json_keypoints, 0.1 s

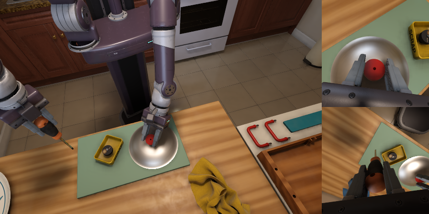R 381 -390 279, 0 0 -100, -48 88 0, 32. L 479 -122 83, 31 -51 -80, -86 -51 0, 40. Base. Camera 768 -190 693, -54 24 -81, 47 88 -5
{"right": {"points": [380.7, -389.3, 398.5, 393.7, -412.6, 278.6, 368.8, -366.5, 278.4]}, "left": {"points": [441.5, -61.2, 179.2, 452.8, -137.9, 82.7, 504.3, -106.9, 82.9]}, "base": [0.0, 0.0, 0.000]}

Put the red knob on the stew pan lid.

{"right": {"points": [381.0, -389.5, 398.7, 386.3, -398.5, 278.7, 376.7, -380.9, 278.6]}, "left": {"points": [440.2, -59.4, 177.1, 468.6, -125.8, 80.7, 485.9, -115.4, 80.8]}, "base": [0.0, -0.1, 0.000]}
